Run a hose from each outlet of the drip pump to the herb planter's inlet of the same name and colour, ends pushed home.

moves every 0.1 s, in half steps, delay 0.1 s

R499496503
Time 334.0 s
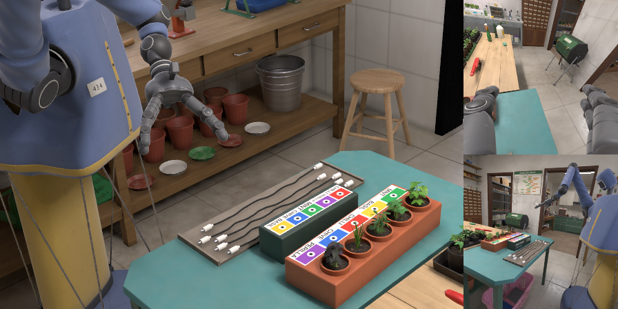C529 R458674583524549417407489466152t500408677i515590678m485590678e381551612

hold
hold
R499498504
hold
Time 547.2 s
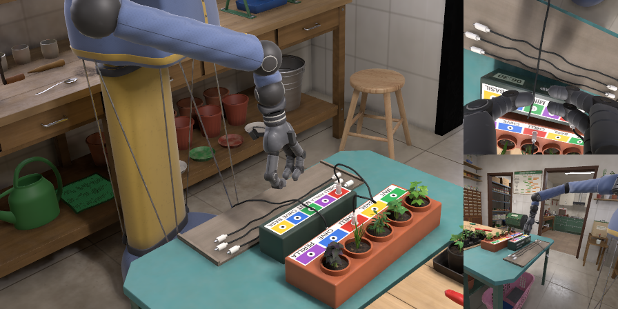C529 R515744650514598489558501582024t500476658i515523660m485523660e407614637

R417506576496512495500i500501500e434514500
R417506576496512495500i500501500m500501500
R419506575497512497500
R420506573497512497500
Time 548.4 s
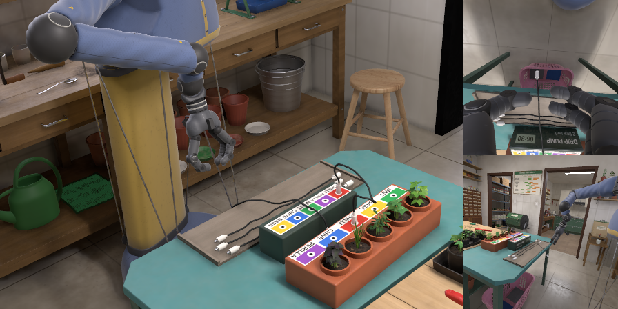C529 R466758692520595476576500565029t500473658i515525660m485525660e383630638

R495582504500502500500e496540501
R501582497e499538503
R503582497e497538503
R505582496e498540505
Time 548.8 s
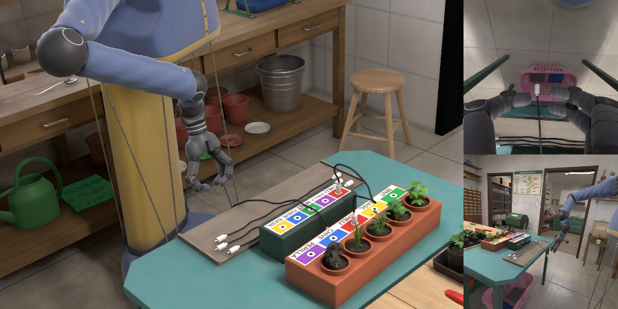C529 R466777691519595476577501564030t500473658i515525660m485525660e387639638

R505578496e499538504
R503550497e497522503
hold
hold
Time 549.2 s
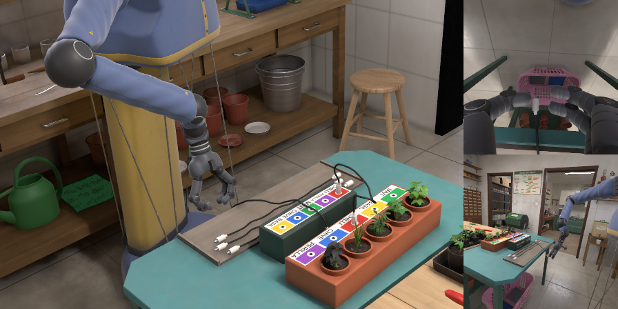C529 R467789690519595476576501564030t500473658i515525660m485525660e389644639

R499496504
hold
hold
hold
R503498501
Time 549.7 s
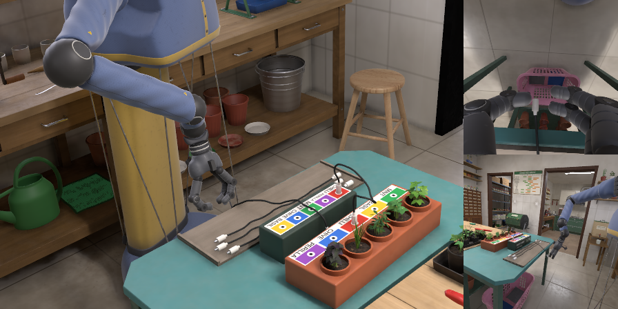C529 R467789691520595476576500565030t500473658i515525660m485525660e389644639

hold
hold
hold
R507500491503500501500e480506503
R515504476507498502500e468506507
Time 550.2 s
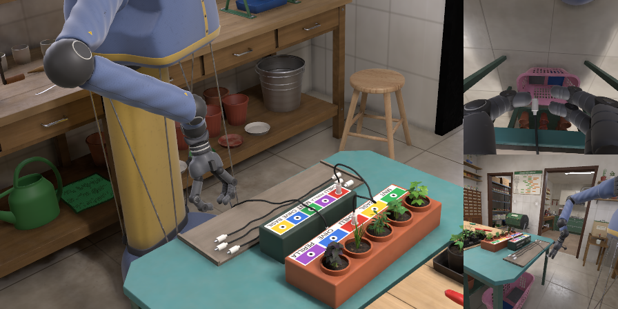C529 R467789690520595476576500565030t500473658i515525660m485525660e388645639

R518506468507498502500e472500504
R519506470507498502500e484498503
R517508471508500504500e496494499
R519506470508500504500
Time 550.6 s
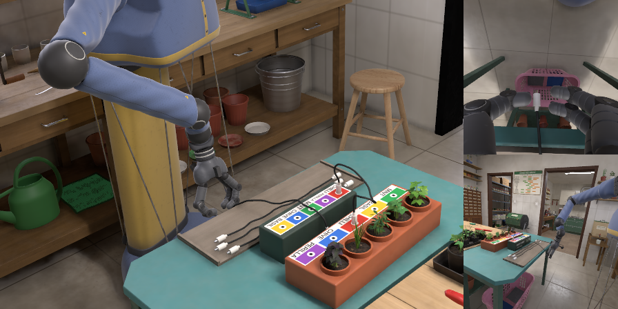C529 R471791684518597482576498566030t500473658i515525660m485525660e386645639

R519506470505498502500
R516506473505498502500
R509502484
hold
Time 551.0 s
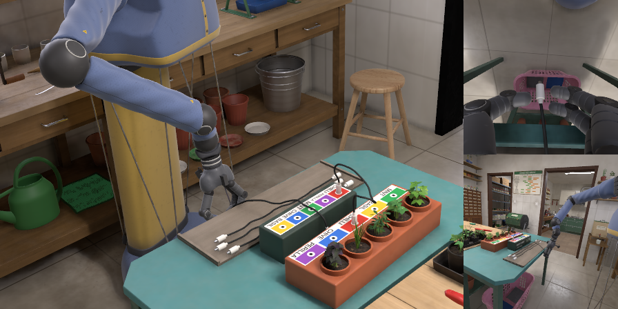C529 R475793677516598487575497566030t500473658i515525660m485525660e386644639

R501496502
hold
hold
R501498502501500502500
R500498500501500504500t500505500i500496500m500496500
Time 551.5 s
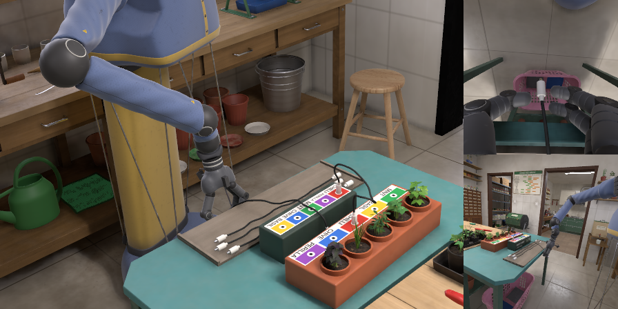C529 R475793677516598487575497566030t500473658i515525660m485525660e387644639

Rt500506500i500495500m500495500
Ri500495500m500495500
Rt500503500i500495500m500495500
Rt500502500i500495500m500495500
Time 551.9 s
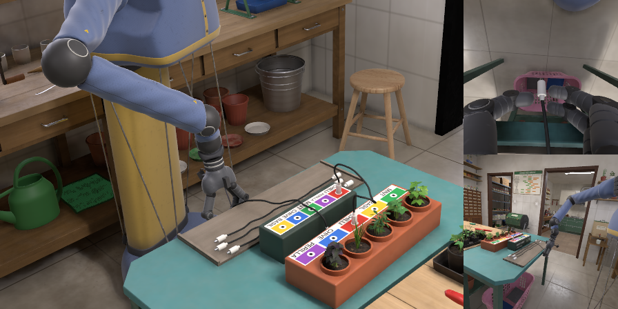C529 R475793677514598487575497566019t500479658i515521660m485520660e388644639

Rt500502500i500495500m500495500
Rt500503500i500495500m500495500
Rt500504500i500495500m500495500
Rt500504500i500495500m500495500
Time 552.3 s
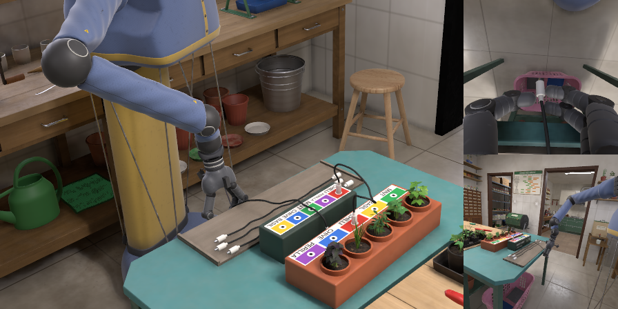C529 R475793677514598487575498566011t500481658i515515660m485515660e388644639

Rt500499500i500499500m500495500
Rm500495500
Rt500501499i500498499m500500499
Rt500504499i500497499m500500499
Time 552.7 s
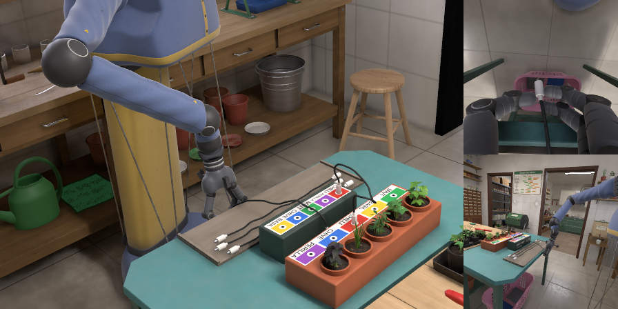C529 R475793677514598487575498566008t500481659i515514661m485509660e388644639

Rt500507497i500495498m500499498
Rt500507497i500494497m500497498
hold
Ri500493497m500497499
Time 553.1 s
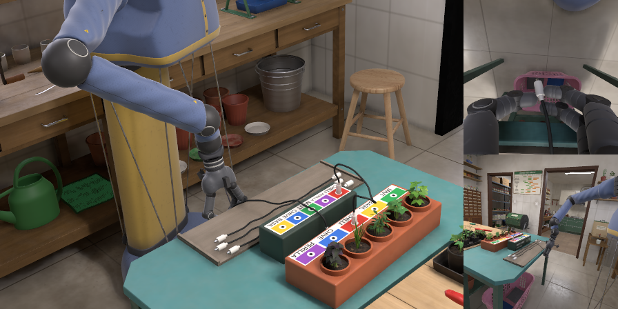C529 R475793677514598487575498566004t500484658i515513661m485508658e388644639

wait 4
R499498503
hold
hold
hold
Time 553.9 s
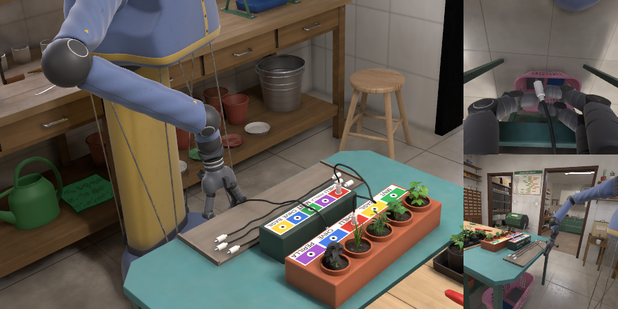C529 R475793677514598487575498566002t500485658i515513661m485506657e388644639

R490462508
R483426512
R477410514e453464506
R477412512e455462505
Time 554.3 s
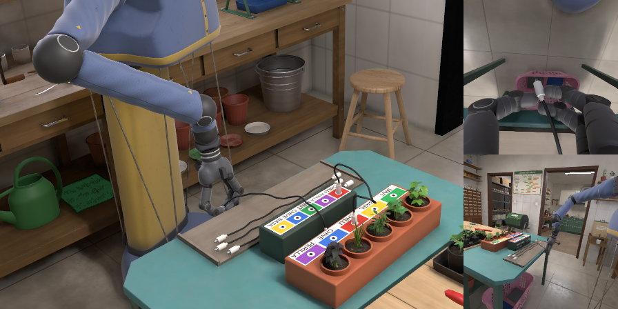C529 R472781678515598487575497566002t500485658i515513661m485506657e380639639

R480412505
R482410491499498498500
R485412469501494496500t500504499i500492496
R488416447500492494500
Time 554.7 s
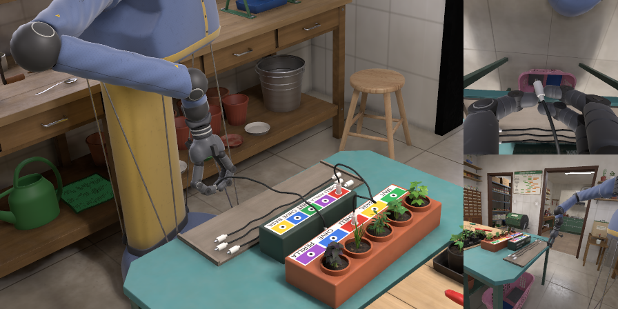C529 R468762676517598487574496567002t500485658i515513661m485506657e365632642

R492422429499492490500
R495428421499490490500
R498430416499490490500
R499430418500490487500
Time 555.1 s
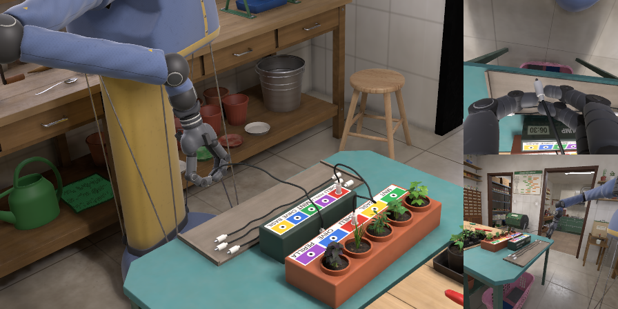C529 R467745656526596489567490573002t500485658i515513661m485506657e345629649

R500430417500490487500
R505434418498488488500
R517438417497488486500
R531446419498486484500
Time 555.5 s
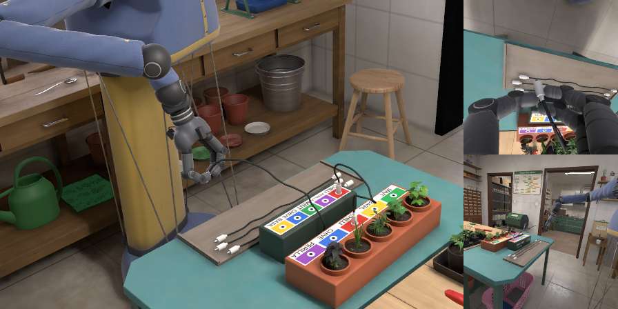C529 R469733640535593491560484578002t500485658i515513661m485506657e334628655

R548456426500484481500
R563466433499484479500
R575476442497484480500
R579486449497484480500
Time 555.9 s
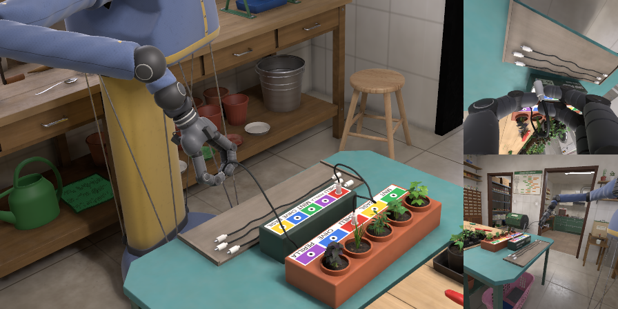C529 R485725624550587497546476586002t500485658i515513661m485506657e338627653

R583492454497484480500e546496475
R585496457497486480500e553494475
R583506464498486482500e558496473
R577522471498486484500e562500472
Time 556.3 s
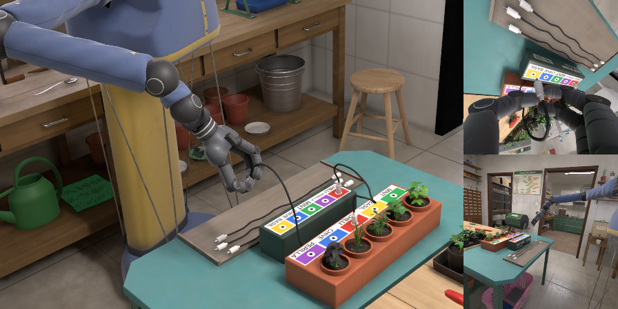C529 R501725615560580503533472590002t500485658i515513661m485506657e350626648

R565538481499490485500
R553552494500492487500
R537562504499494490500
R527560505497496492500
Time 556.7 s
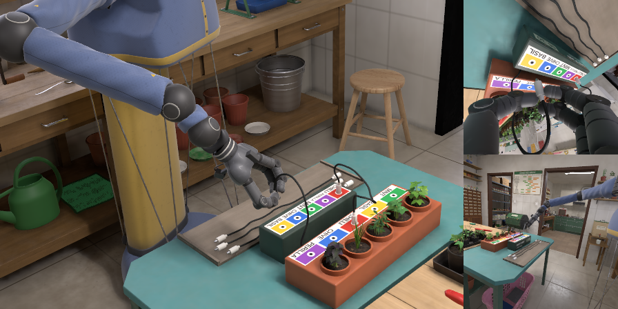C529 R514736612566575508524469592002t500485658i515513661m485506657e361628643

R513554506
R505544507
R498524505
hold
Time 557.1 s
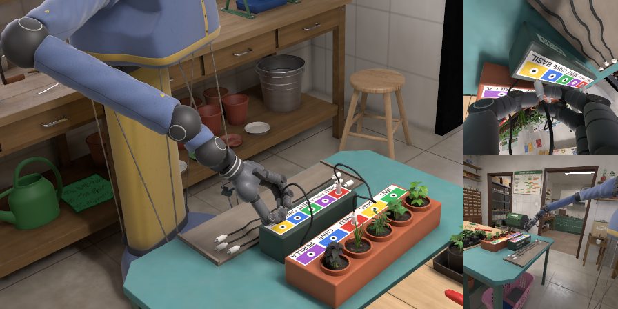C529 R515746612567574507523470593002t500485658i515513661m485506657e365631642

hold
hold
R503504501
R504512501
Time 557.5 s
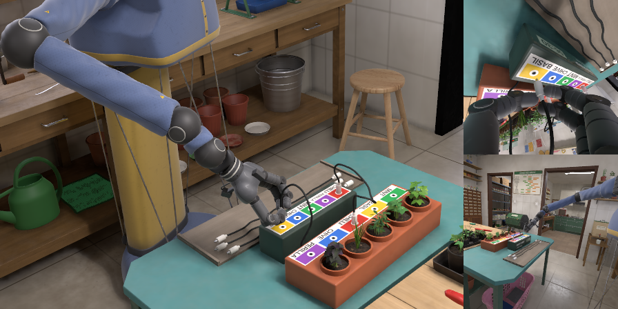C529 R516746612567573507523470593002t500485658i515513661m485506657e366631642

R503514501
R501512502
hold
R499498503497500499500
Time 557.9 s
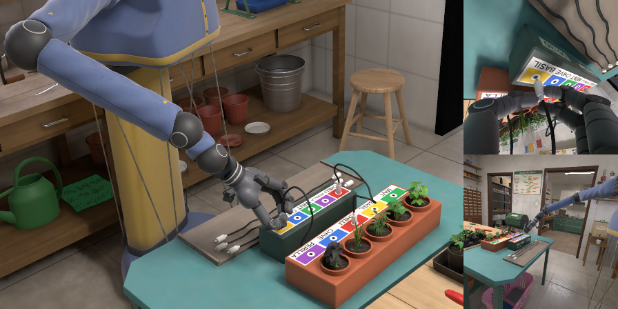C529 R516749612567574507523470593002t500485658i515513661m485506657e367632642

hold
hold
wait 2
R499498504t500507497i500489494m500498499
R499500504t500508495i500488493m500496498
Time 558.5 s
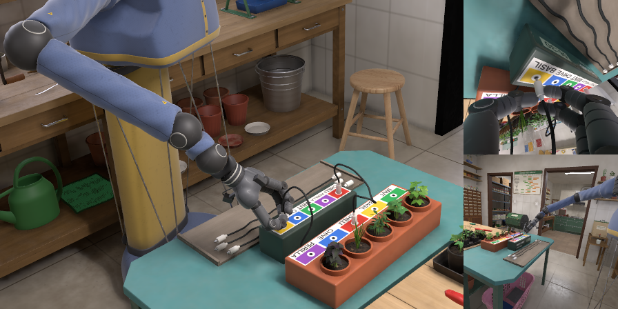C529 R516749612568573507523470593002t500485658i515513661m485506657e367632642

R499504504t500509496i500487493
R499508503t500509496i500486493m500496499
R499506503m500498500
Re511500496
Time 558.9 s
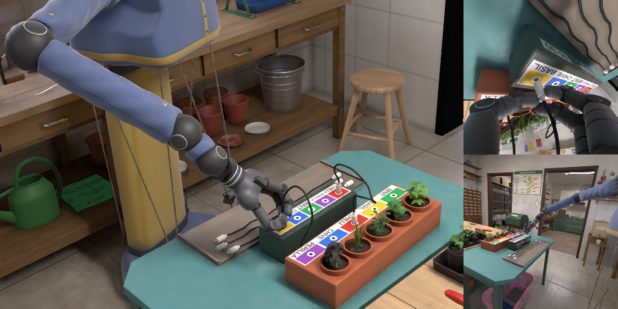C529 R516750612568573507523470593000t500487658i515514661m485502656e367633642

hold
hold
hold
R496502501496500501500
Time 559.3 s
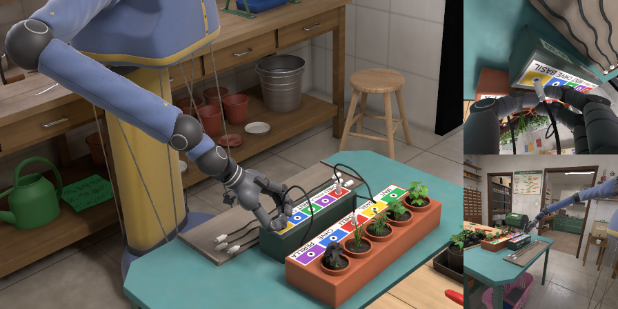C529 R516751612568573507523470593000t500487658i515514661m485501656e368632641

R496504501t500513493i500481489m500495497
R497504503496500501500t500518489i500477485m500491494
Ri500476485
Rt500519489i500475485m500491495
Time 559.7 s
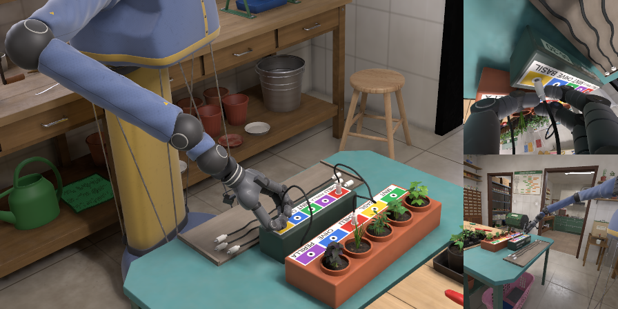C529 R516751612567574505523473594000t500488657i515514660m485499655e368632641

hold
R496502501t500518489
hold
R496502501502500499500
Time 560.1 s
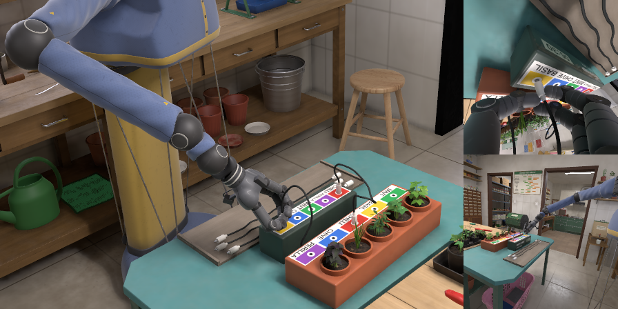C529 R516751612567574505523473594000t500488657i515514661m485499656e368632641

R497502499508500499500
R497502499514500497500
R497502499512500498500
R496502501
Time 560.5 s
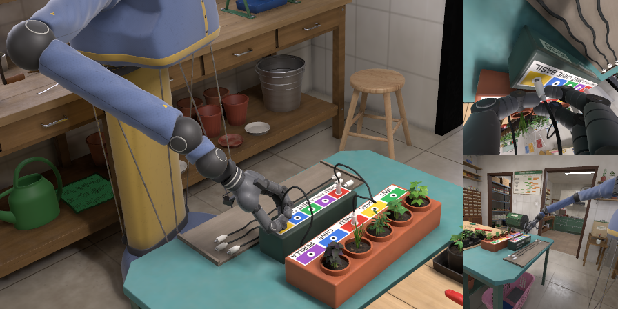C529 R516751612568572511522465591000t500488657i515514661m485499656e369632641

hold
hold
R497508503
R498512505
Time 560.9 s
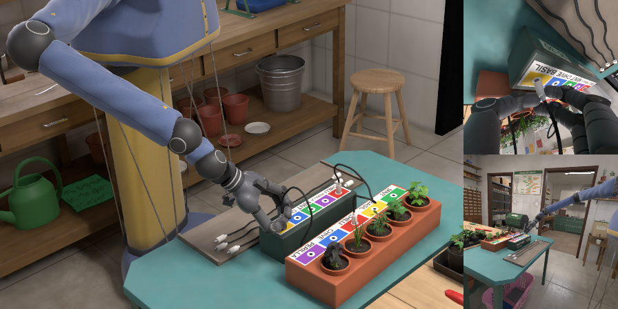C529 R516751612568572511522465591000t500488657i515514661m485499656e369633641

hold
Ri500474484
R495508504
hold
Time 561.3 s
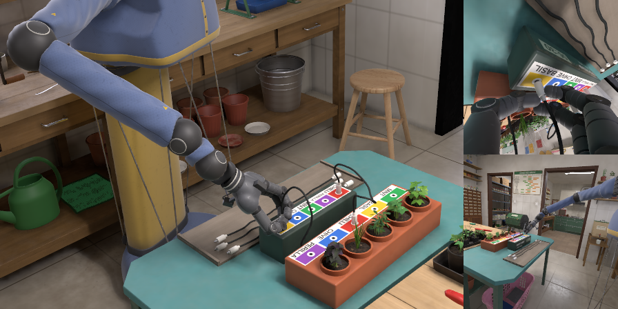C529 R516751612568572511522465591000t500488657i515514660m485498656e369633641

hold
hold
R495512504
R496516506
hold
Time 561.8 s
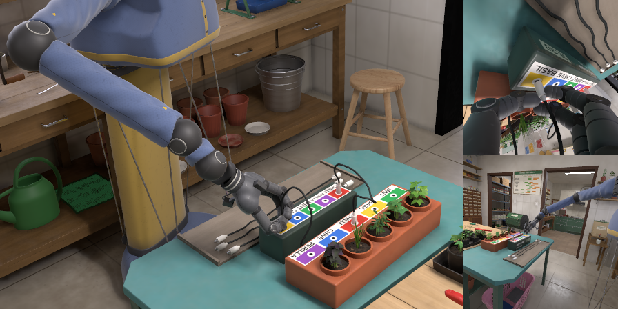C529 R516752612568572511522465591000t500488657i515514660m485498656e369633641

Rt500519487i500477488m500493494
hold
hold
R494516506
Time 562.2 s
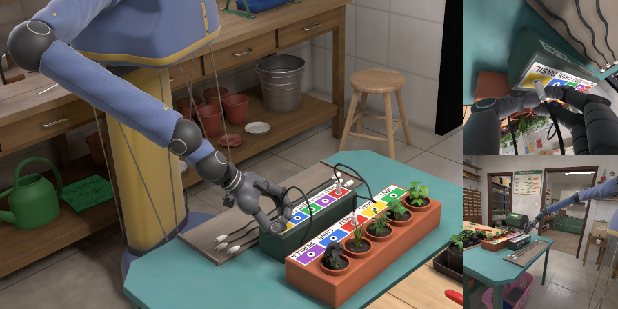C529 R516752612568572511522465591000t500489657i515515660m485498655e369633641

R494520506
hold
hold
R492522507
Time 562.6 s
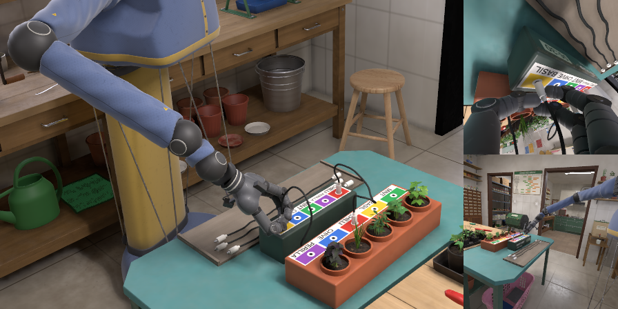C529 R516752612568572511522465591000t500489656i515515660m485499655e369633641

R492524507
hold
hold
hold
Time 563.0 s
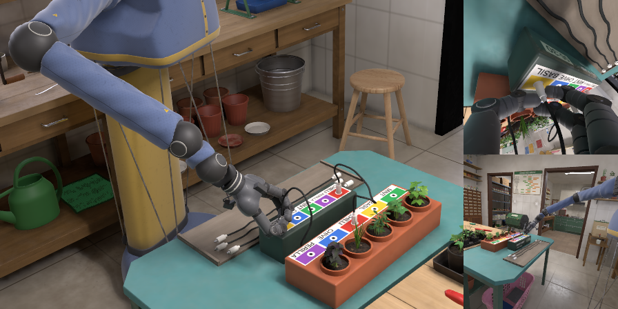C529 R516753612568572511522465591000t500489656i515515660m485499655e370633641

R496506506t500514491i500481492m500494496
R499498504t500505497i500493498m500498499
R501498502t500499500i500499500m500501500
Rt500498500i500501500m500502500
